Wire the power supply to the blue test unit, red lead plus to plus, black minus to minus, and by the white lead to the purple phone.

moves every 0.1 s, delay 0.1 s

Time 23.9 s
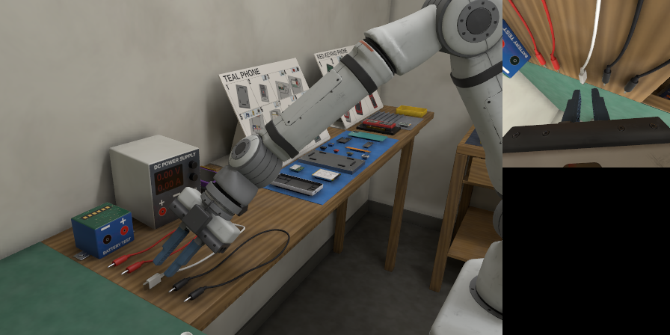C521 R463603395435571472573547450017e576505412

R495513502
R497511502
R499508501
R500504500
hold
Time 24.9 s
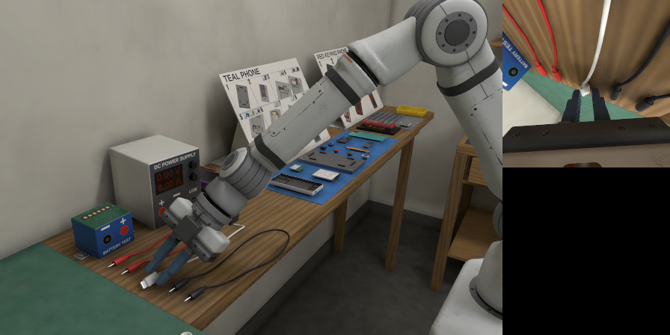C521 R459608398434570473572547449017e570509413

R496504501490500487500
R496505501488500483500
R497505502486500480500
R497505502486500480483
R498504501491501487500
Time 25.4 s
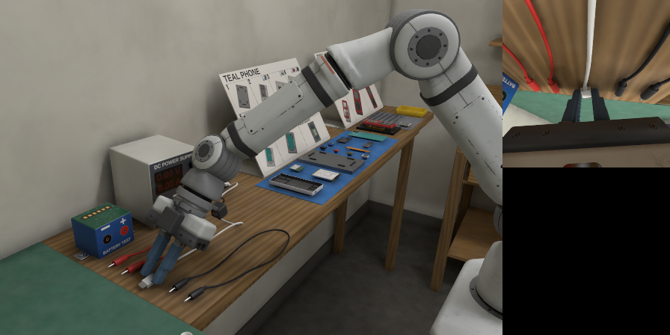C521 R458609398453578460580519443017e563514417

R499502500
R500501500500500500500
R500499500
R500491500
R500481500
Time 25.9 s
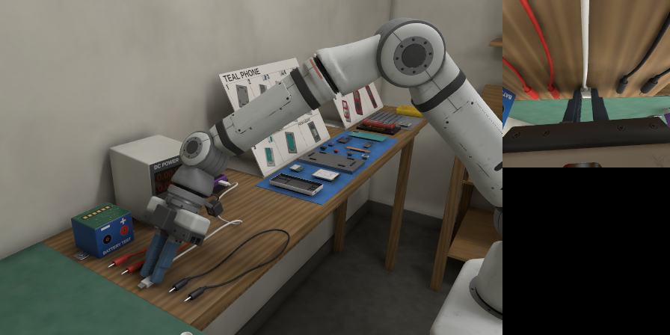C521 R457610399462580454581505442015e560517419

R500475499
R500478499
R500487500
hold
hold
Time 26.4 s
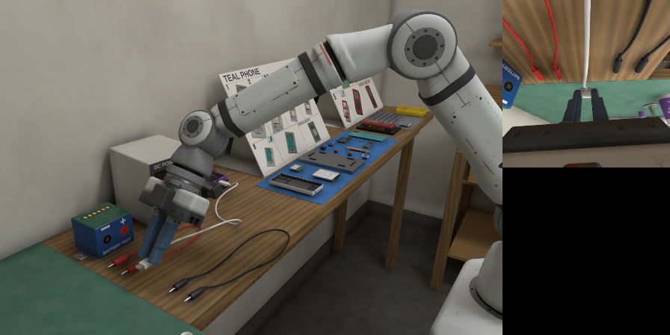C521 R457600399462580454581505442015e563514418

hold
R503495507500502500500
R505490516500506500500
R507486527500516500500
R508487533500525500500
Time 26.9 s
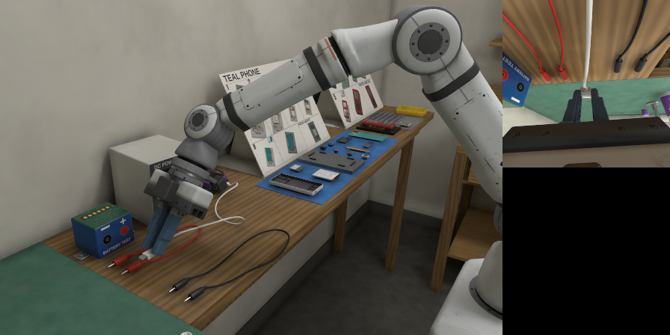C521 R458598404459580456577505437015e566512419

R509489534500531500500
R508493532500534500500
R507496529500534500500
R507498527501532500500
R506499524501529500500
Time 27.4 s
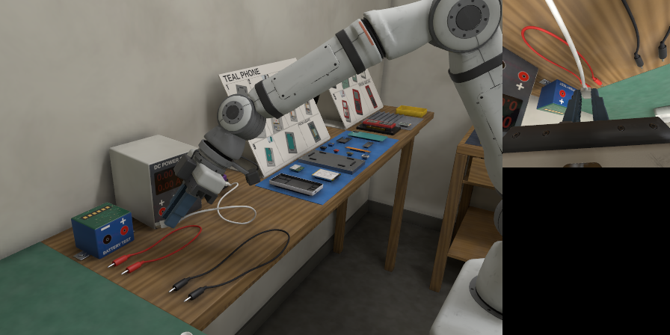C521 R463593421441580487529505404015e578504419

R505500521500526500500
R506500520500525500500
R507501520500525500500
R507501521500526501500
R508503524500528500500
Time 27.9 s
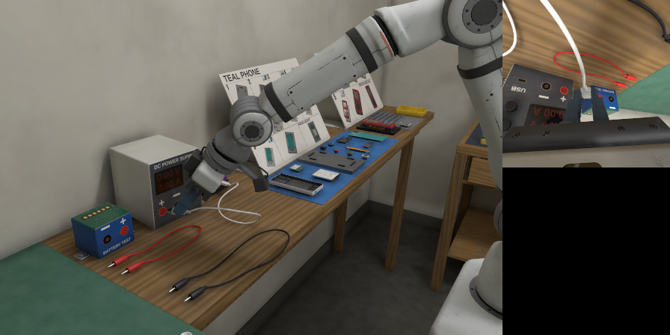C521 R466594433442580516481506402015e581502417

R511505529500531500500
R513508535500531500500
R515514539501526500500
R514517538501518500500
R511516530500509500500
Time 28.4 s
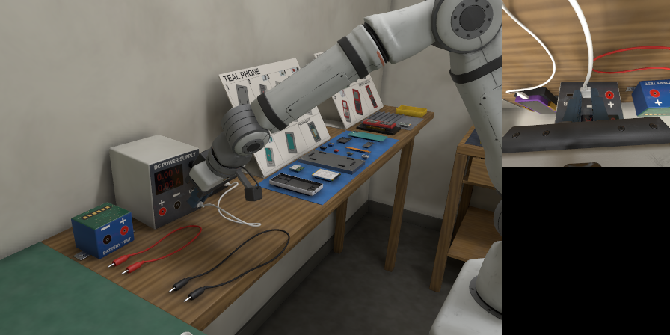C521 R472599450457579543436506424015e578504417

R507511519
R504505508
hold
hold
hold
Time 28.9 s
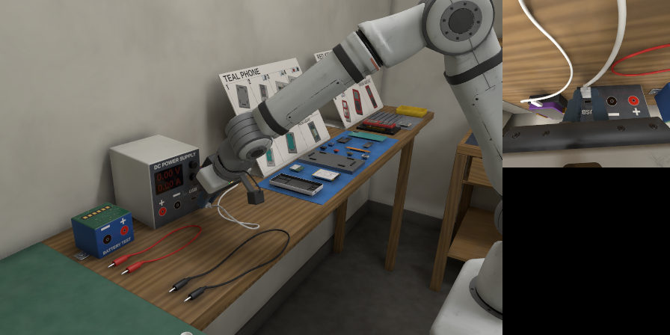C521 R475602457459579545432506427015e576505420

R497499503
R494498506500499500500
R492499508
R492499507
R493500506
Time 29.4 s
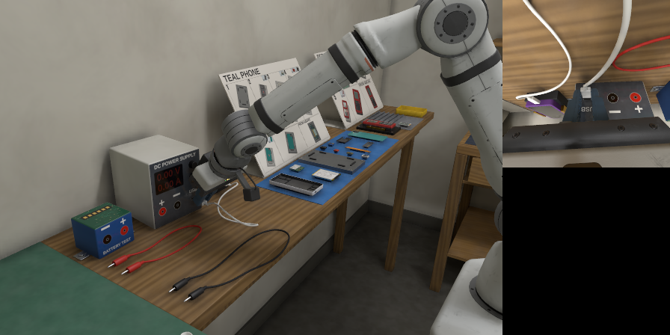C521 R472602460459580544433506426015e575506421

R493500506
R492500507
R492500508
R494500506
hold
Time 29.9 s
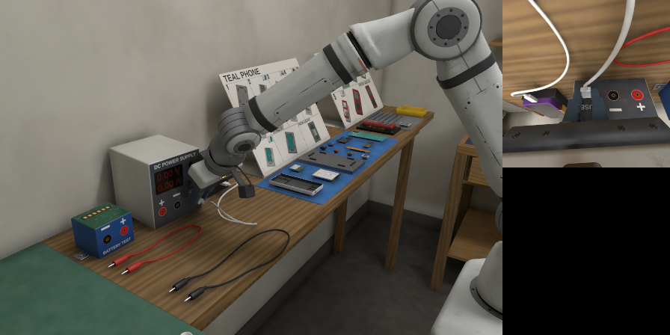C521 R471602461460581543433506426015e573508422

R497500503
R499500501
R500500501
hold
hold
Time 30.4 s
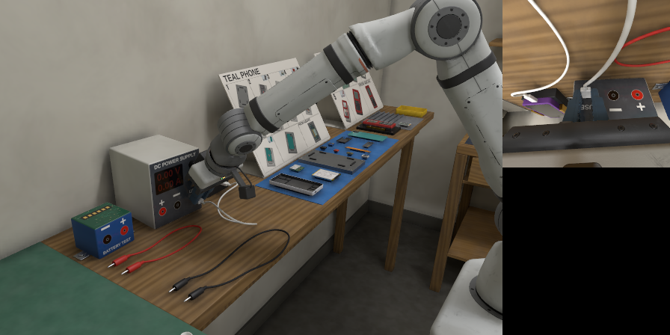C521 R471602461459580544433506426015e573507422

R500500500
R501500499
hold
R501500499500500500513
hold
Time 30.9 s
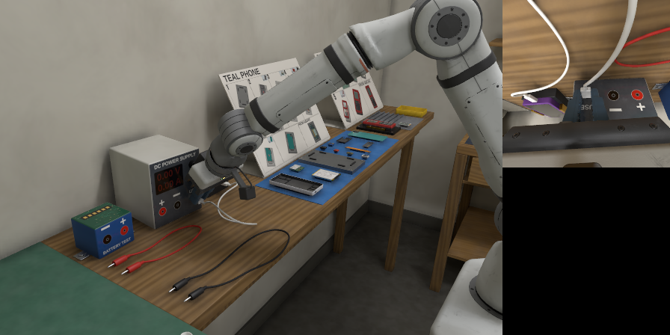C521 R471602461458579544433506426015e573507422

hold
hold
R501498500
R503493497
R506487492500499500500
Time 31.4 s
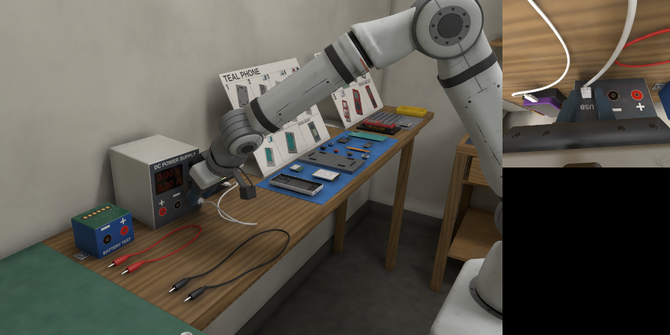C521 R471602461459580544433506426028e574507422

R505484480499493499500
R502483471499485499500
R494487468499477499500
R488493468499471498500
R484498471499470498500
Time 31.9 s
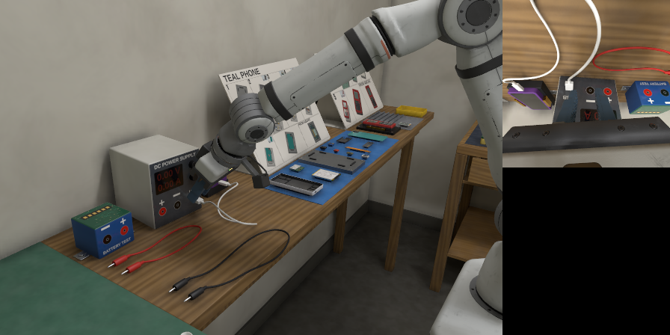C521 R472595450452581534450506414028e581503419

R483499474499471499500
R483499476498472498500
R483500476498471498500
R483501475499470498500
R482501474499469498500
